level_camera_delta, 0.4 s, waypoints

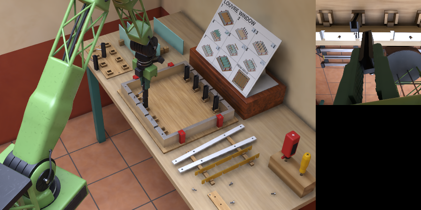R -64 1330 1514, 0 100 1, 69 1 -72, 15. Base. Camera 1493, 0 69 73, 100 1 0

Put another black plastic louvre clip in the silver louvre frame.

R537542458500528499485
